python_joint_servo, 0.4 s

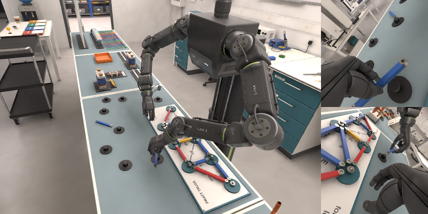R joints 40 54 -87 115 59 -33 -20, 331 -99 67, 1 2 -100, 17 99 2, 30, tips 13 18 104, 20 60 106, 5 61 105, -9 34 56, -18 33 50. L joints 32 58 -78 117 14 -44 53, 394 163 69, 0 0 -100, -88 48 0, 7, tips 13 -32 105, 19 -52 107, 3 -51 106, -8 -34 56, -18 -33 50. Torso joints 904. Base. Camera 639 757 737, -33 -77 -55, -93 37 3
right.servo_j([0.704, 0.938, -1.517, 2.005, 1.022, -0.583, -0.355])
right.gripper.move(0.030)
right.move_thumb(0.013, 0.018, 0.104)
right.move_index(0.020, 0.060, 0.106)
right.move_middle(0.005, 0.061, 0.105)
right.move_ring(-0.009, 0.034, 0.056)
right.move_little(-0.018, 0.033, 0.050)
left.servo_j([0.565, 1.004, -1.368, 2.043, 0.250, -0.767, 0.919])
left.gripper.move(0.007)
left.move_thumb(0.013, -0.032, 0.105)
left.move_index(0.019, -0.052, 0.107)
left.move_middle(0.003, -0.051, 0.106)
left.move_ring(-0.008, -0.034, 0.056)
left.move_little(-0.018, -0.033, 0.050)
torso.move(0.904)
base.move(0.000, 0.000, 0.000)

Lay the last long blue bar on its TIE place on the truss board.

right.servo_j([0.775, 0.904, -1.427, 1.759, 1.189, -0.558, -0.335])
right.move_index(0.019, 0.061, 0.105)
right.move_little(-0.018, 0.033, 0.051)
left.servo_j([0.345, 1.182, -1.404, 2.265, -0.009, -0.686, 0.946])
left.gripper.move(0.000)
left.move_thumb(0.013, -0.052, 0.097)
left.move_index(0.018, -0.042, 0.104)
left.move_middle(0.004, -0.042, 0.102)
